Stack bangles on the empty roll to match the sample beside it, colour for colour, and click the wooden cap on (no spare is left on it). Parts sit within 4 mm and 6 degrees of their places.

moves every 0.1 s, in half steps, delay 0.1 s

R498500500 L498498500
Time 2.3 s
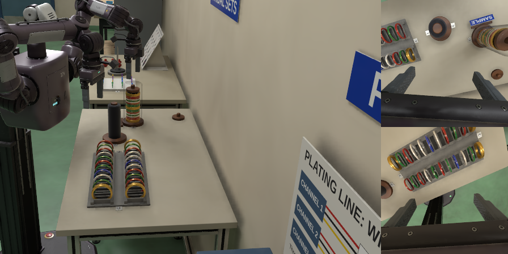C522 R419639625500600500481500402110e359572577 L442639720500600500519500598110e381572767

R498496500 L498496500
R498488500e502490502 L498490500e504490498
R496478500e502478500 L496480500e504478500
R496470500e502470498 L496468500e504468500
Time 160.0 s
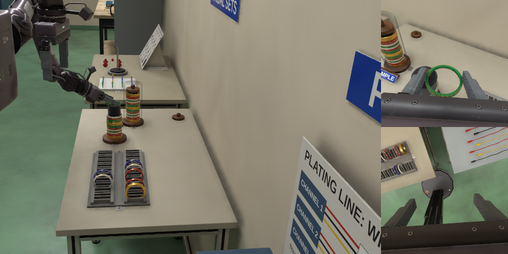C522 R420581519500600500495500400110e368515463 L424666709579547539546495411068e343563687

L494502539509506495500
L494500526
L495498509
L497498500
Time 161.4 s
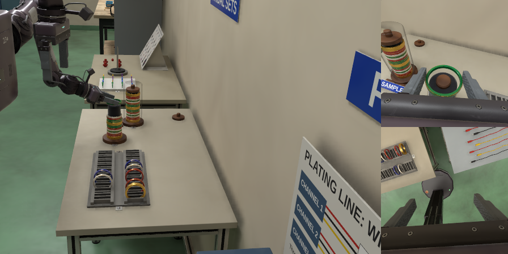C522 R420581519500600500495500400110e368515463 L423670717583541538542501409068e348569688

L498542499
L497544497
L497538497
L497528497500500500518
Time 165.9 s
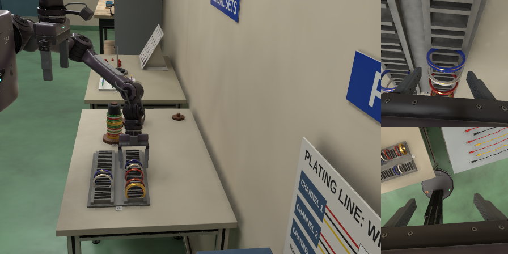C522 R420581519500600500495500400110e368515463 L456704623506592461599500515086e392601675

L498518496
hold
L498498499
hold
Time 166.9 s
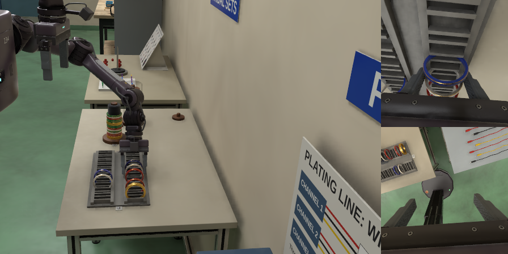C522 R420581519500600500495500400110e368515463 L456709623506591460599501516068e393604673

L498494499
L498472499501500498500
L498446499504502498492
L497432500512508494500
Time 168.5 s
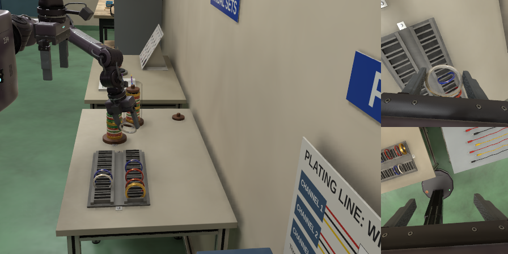C522 R420581519500600500495500400110e368515463 L447673651531594511590474466068e372583687

L471486571528520484500
L471486571528520484500
L472484570528520484500
L472484570528520484500e427464495
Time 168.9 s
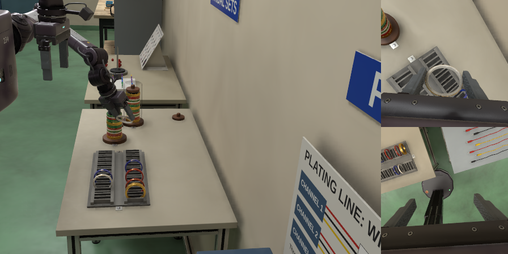C522 R420581519500600500495500400110e368515463 L441670667545586525581473447068e356575689

L474484571528520484500
L474484571528520484500
L471486571528520484500
L472486573529520483500
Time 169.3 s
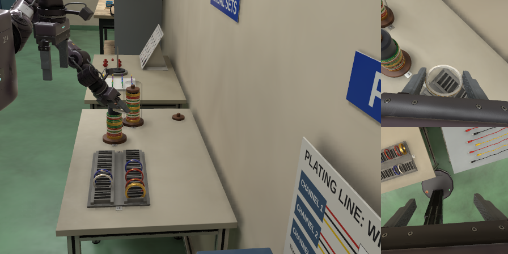C522 R420581519500600500495500400110e368515463 L436667684558574534569478431068e342566687

L472486573529520483500
L472490570529520483500
L473494568528518484500
L474498564525518484500
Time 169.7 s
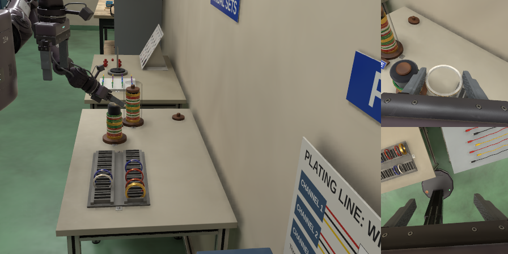C522 R420581519500600500495500400110e368515463 L429665700571558539555488417068e339560685

L478500556524516486500
L481504549521514486500e521528509
L482506542517512488500
L485504534513508493500
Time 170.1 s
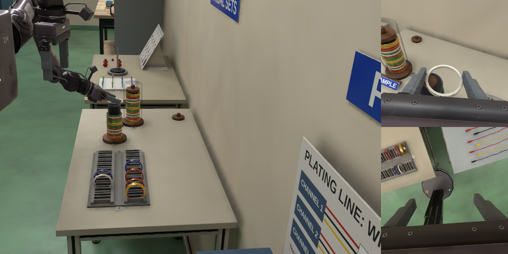C522 R420581519500600500495500400110e368515463 L425666713581544538544497410068e343564687

L486504527507504498500
L490502515
L495500503501500498500
hold
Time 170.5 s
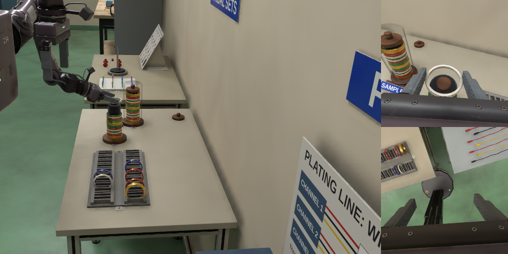C522 R420581519500600500495500400110e368515463 L423667718583541538541500409068e345567688

hold
L498508499
L498518499
L498526499
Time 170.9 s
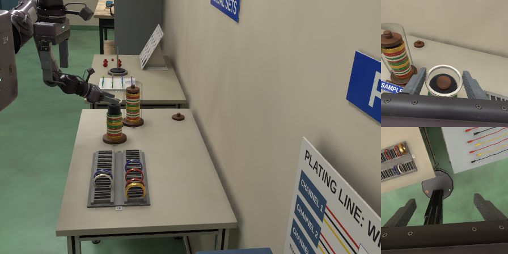C522 R420581519500600500495500400110e368515463 L423669718583540538541501409068e346568688

L498532499
L500536497
L497536497
L497532497
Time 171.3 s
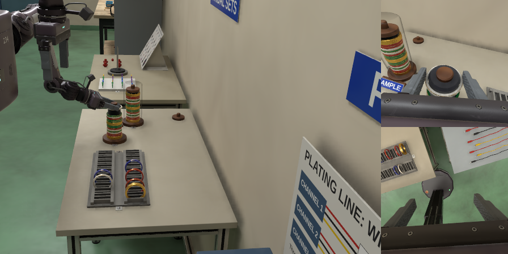C522 R420581519500600500495500400110e368515463 L423677718583540538541501409068e352574689

L497526497499500502518
L497512497
L497502497
hold
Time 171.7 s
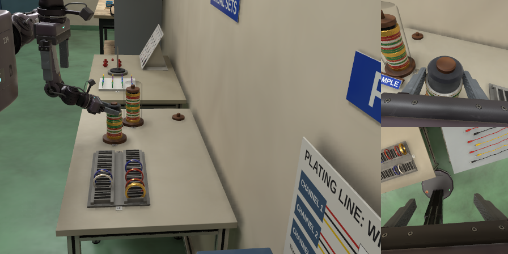C522 R420581519500600500495500400110e368515463 L423681718583541537541500409073e356579689

hold
hold
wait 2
L468498485500498500500
L441498471499496502500
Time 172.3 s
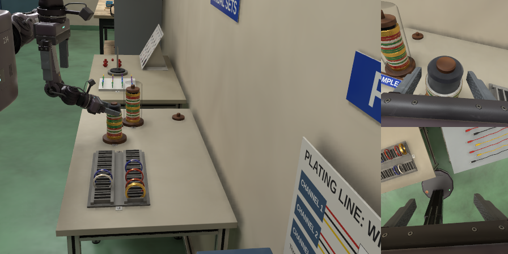C522 R420581519500600500495500400110e368515463 L423681718583541537541500409086e356579689

L443500456488492506500
Re503498503 L463502444478486511500e483464499
L490504436473482514500
L515508430473480514500
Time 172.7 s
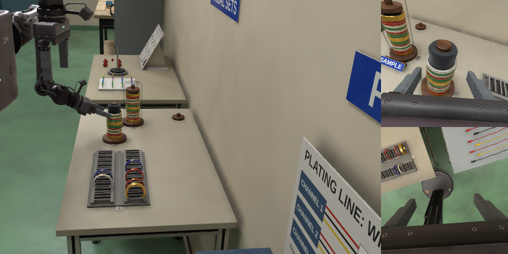C522 R420581519500600500495500400110e368515463 L413682709579548539547494412086e353574689

L532506428473482514500
L534506432473482514500
L531506433473482514500
L531504430472482516500
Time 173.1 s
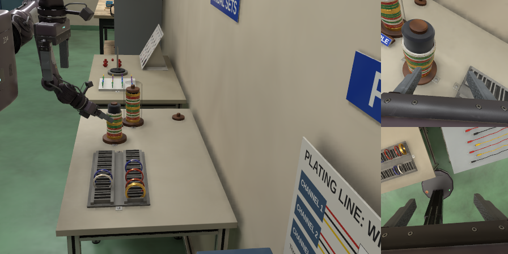C522 R421581519500600500495500400110e368515463 L418684694567564538561483422086e350569688

L531504430472482516500
L532504431473482514500
L532506431473482514500
L531506430472482516500
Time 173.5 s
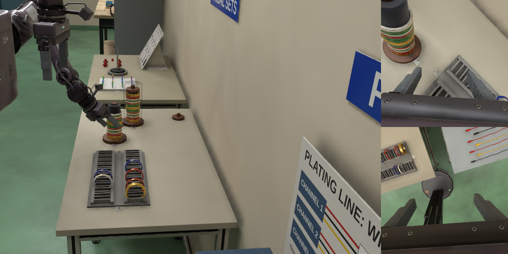C522 R420581519500600500495500400110e368515463 L426685679554578531573475436086e349569688

L529506431473482517500
L530504431475482516500
L529504431473480514500
L529504431472480516500
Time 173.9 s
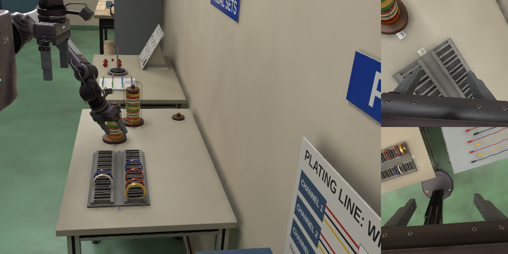C522 R421581519500600500495500400110e368515463 L434686664541589521583472452086e358577689

L530504431473482517500
L529504429475482516500
L532504428473480514500
L531504430473480514500e562524480
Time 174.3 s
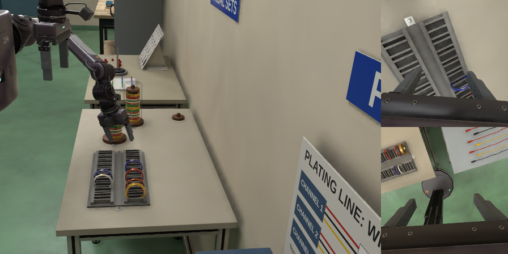C522 R420581519500600500495500400110e368515463 L441688649528596507592475471086e370585687

L531504430473482514500
L531502430473482514500
L529506429473482514500
L531510430473482514500
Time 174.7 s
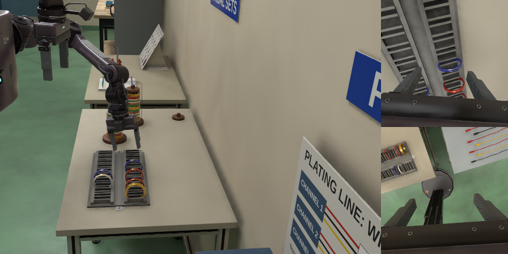C522 R420581519500600500495500400110e368515463 L448689634518598490598481490086e383590683

L529520431473482514500
L526528439474482513500
L518538453477484512500
L512544466480486509500
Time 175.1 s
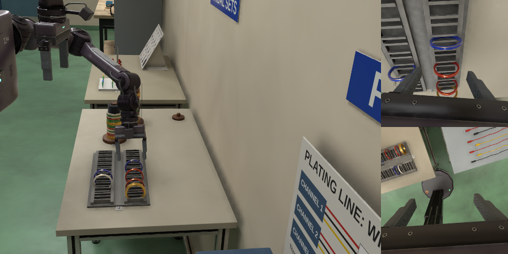C522 R420581519500600500495500400110e368515463 L455694619509596472599492506086e392596676

L505548481484490507500
L500546490489492504500
L499542494
L501534496497498500500
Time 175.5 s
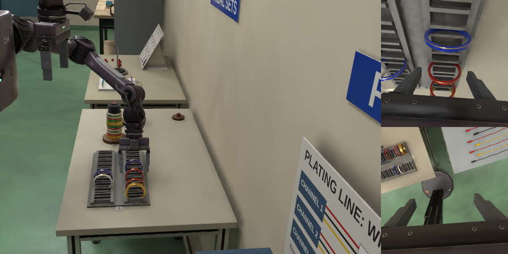C522 R420581519500600500495500400110e368515463 L457704614506592461599500515086e395603672

L498520496
hold
hold
hold
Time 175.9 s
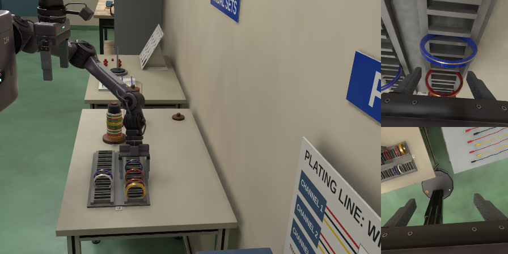C522 R420581519500600500495500400110e368515463 L457709614506591460599501516086e396606670

L498496499501500498476
hold
L498498499
hold
hold
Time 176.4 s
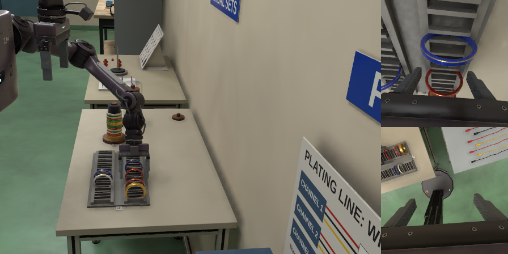C522 R420581519500600500495500400110e368515463 L457709614507591460599500516086e396605670

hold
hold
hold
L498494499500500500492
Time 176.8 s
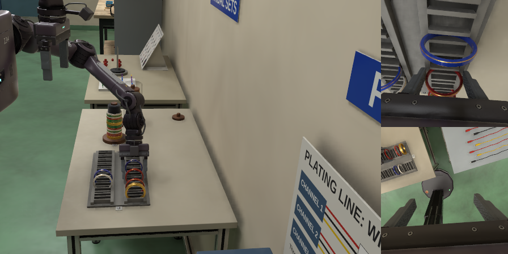C522 R420581519500600500495500400110e368515463 L457709614507591460599500516068e396605670

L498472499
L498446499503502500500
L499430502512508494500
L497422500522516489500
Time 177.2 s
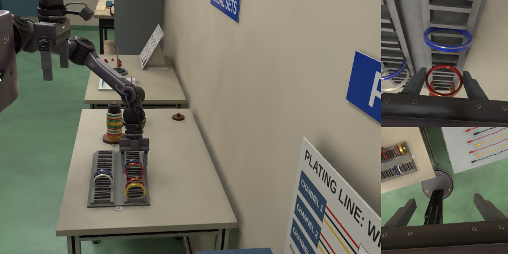C522 R420581519500600500495500400110e368515463 L458701614507592462599499515068e395603672

L498416506527518486500e503458512
L496418515528520487500
L488428534528520487500
L480442553528520484500
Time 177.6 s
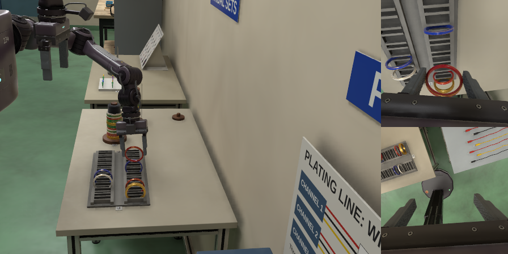C522 R420581519500600500495500400110e368515463 L457684617513597479599487499068e394594676

L476456568528520484500
L473468576530520485500
L470478579528518487500
L473482578527518486500
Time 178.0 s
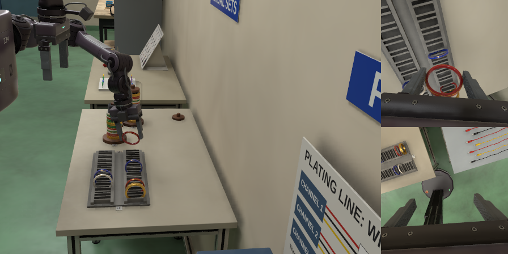C522 R420581519500600500495500400110e368515463 L452675632523597498595478480068e386588682

L473486578528520484500
L472486580530520485500
L470486579528520484500
L471484577528520484500
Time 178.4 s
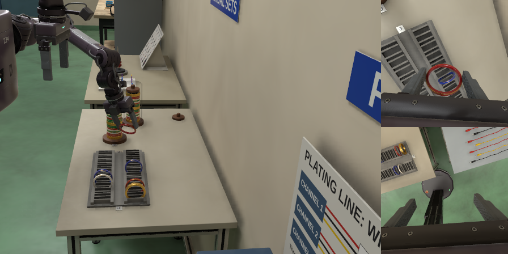C522 R420581519500600500495500400110e368515463 L446672650534593515588474461068e372582687

L471486577528518484500
L471486577528518484500
L471486577528520484500e417462498
L471484577528520484500
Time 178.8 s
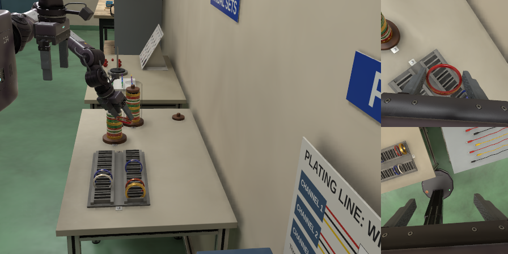C522 R420581519500600500495500400110e368515463 L440669668548584528578474443068e355575689

L471484577528520484500
L471484577528520484500
L474484577529522483500
L474486577529522483500
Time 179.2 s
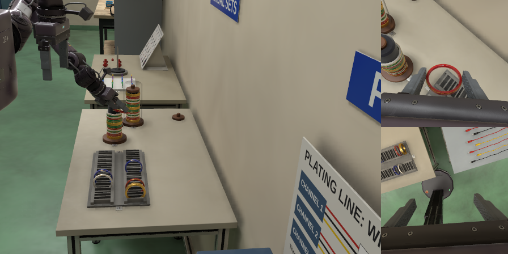C522 R420581519500600500495500400110e368515463 L434666686561570536566480427068e340565687

L471490577529520483500
L471492577529518483500
L475496570525518484500e510512503
L477502561524516486500
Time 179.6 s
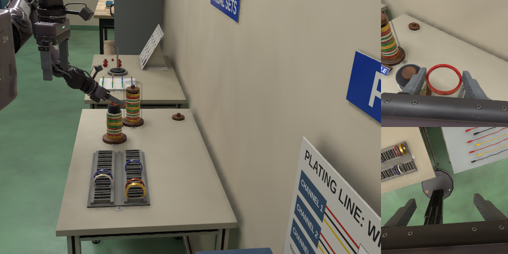C522 R420581519500600500495500400110e368515463 L428665703574554539552490415068e339561686

L479504552520514488500
L482506545518512491500
L486506537513508493500
L486506530507504495500
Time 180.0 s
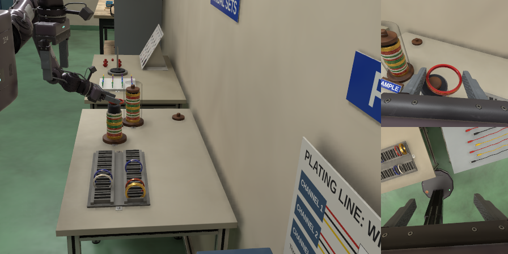C522 R420581519500600500495500400110e368515463 L424667715582543538542499409068e343565687

L490502515
hold
L497498497
hold
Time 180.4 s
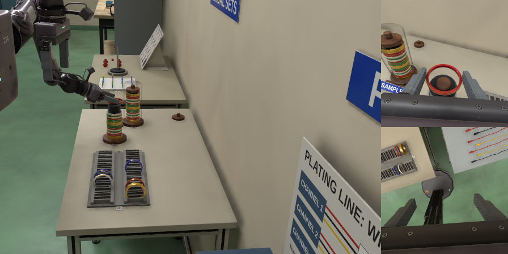C522 R420581519500600500495500400110e368515463 L423667718583541538541500409068e345567688

L497496497
L493494497501500498500
L488490496
L491492495501500498500
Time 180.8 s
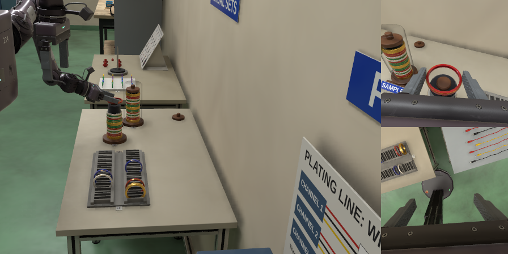C522 R420581519500600500495500400110e368515463 L422667718583540538541500409068e345567688

hold
hold
hold
L498508496
L498520496
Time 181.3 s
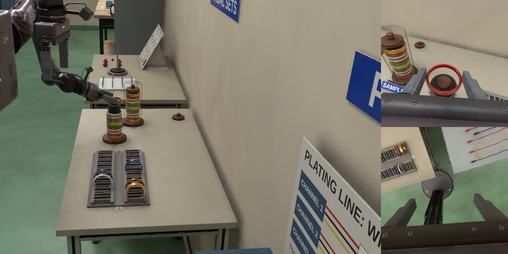C522 R420581519500600500495500400110e368515463 L422666717584540538541500409068e344567687

L497526497
L497530497
L497530497
L498530499
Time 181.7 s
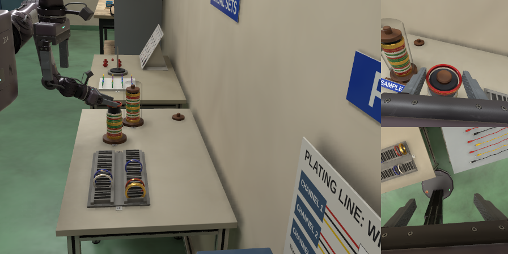C522 R420581519500600500495500400110e368515463 L422672717584540538541500409068e349572689

L498526499
L497520497499500502518
L497510497
L497502497
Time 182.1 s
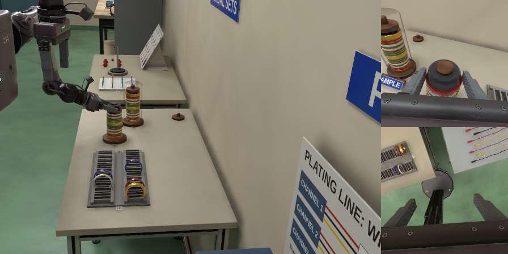C522 R420581519500600500495500400110e368515463 L422678717583540538541500409068e354577689

hold
hold
hold
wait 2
L468498485
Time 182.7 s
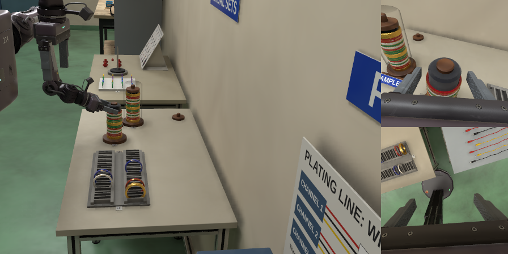C522 R420581519500600500495500400110e368515463 L422679717583541537541500409086e354577689

L441498471499498502500
Re502500501 L444500452488490506500e496480499
L463504434478484511500
L492508424473482514500
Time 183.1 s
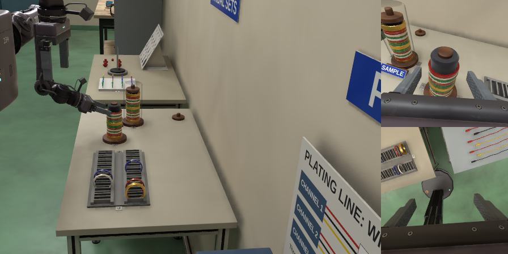C522 R420581519500600500495500400110e368515463 L413679711581544538544497410086e353575689

L521508419473482514500
L534510419473482514500
L535510421473482514500
L535508421473482514500
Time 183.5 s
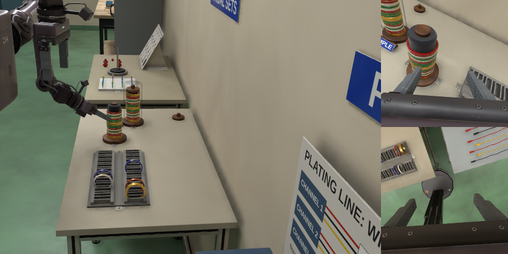C522 R420581519500600500495500400110e368515463 L415682694570560539557485419086e350569688

L534508419473482514500
L534506419472482516500
L535506418472482516500
L535506418473482514500
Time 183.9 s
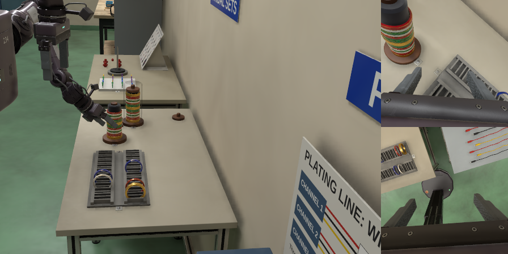C522 R420581519500600500495500400110e368515463 L424684677557575534570477432086e350569688

L532506418472482516500
L533506421472482516500
L531506423473480517500
L531506420473480517500
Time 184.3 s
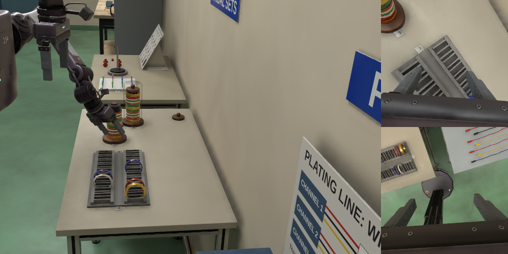C522 R420581519500600500495500400110e368515463 L432685659545586524581472448086e358577689

L532506418475482516500
L532506418475482516500e580538477
L532506418472480516500e576528476
L532506418472480516500
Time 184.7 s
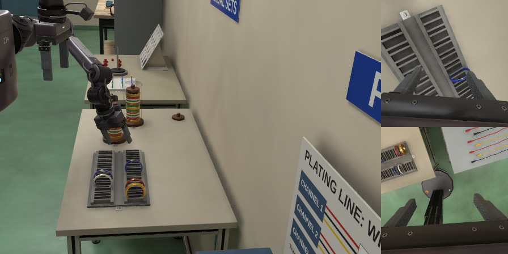C522 R420581519500600500495500400110e368515463 L440687642532594511590474466086e374587686

L532506418473482514500
L534504417473482514500
L534504417473482514500
L532504418473482514500
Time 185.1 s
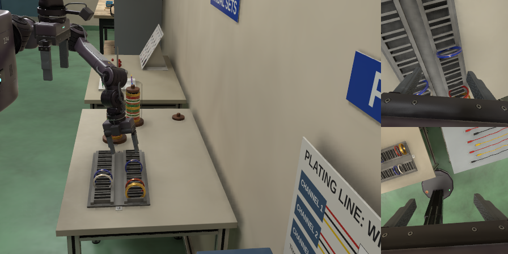C522 R420581519500600500495500400110e368515463 L448688624520598494597479485086e388593679

L532508418473482514500
L533516421474482513500
L530526427474482513500
L522540444476484511500
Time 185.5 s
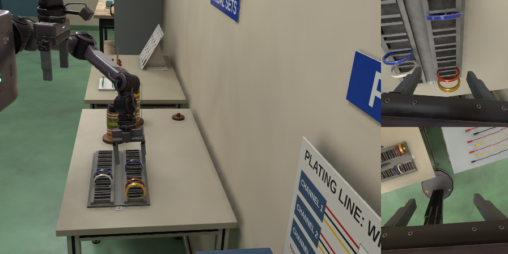C522 R420581519500600500495500400110e368515463 L456691606511597477599489502086e398599671

L515548458480486509500
L506552477484488507500
L500550487488492506500
L499544494493496502500e507518482
